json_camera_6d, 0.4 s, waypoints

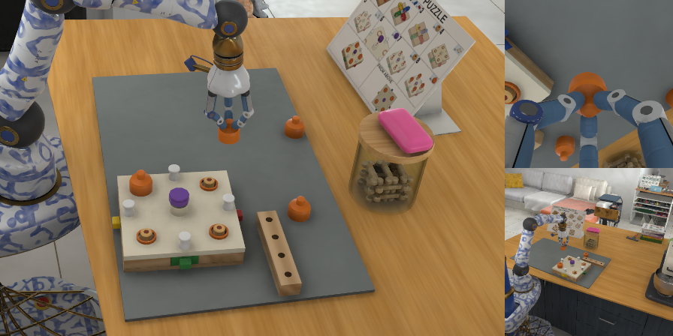R -50 -101 1696, -2 74 67, 84 -35 41, 13, tips 0 -14 147, 12 7 147, -14 8 146. Base. Camera 1152, 9 -76 -64
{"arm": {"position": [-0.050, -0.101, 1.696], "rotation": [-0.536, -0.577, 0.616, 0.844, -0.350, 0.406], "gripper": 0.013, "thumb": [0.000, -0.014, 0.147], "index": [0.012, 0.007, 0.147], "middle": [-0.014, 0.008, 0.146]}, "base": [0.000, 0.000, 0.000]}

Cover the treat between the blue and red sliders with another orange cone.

{"arm": {"position": [-0.076, -0.042, 1.626], "rotation": [-0.535, -0.575, 0.619, 0.845, -0.344, 0.410], "gripper": 0.000, "thumb": [0.000, -0.008, 0.145], "index": [0.005, 0.003, 0.143], "middle": [-0.009, 0.005, 0.144]}, "base": [0.000, 0.000, 0.000]}
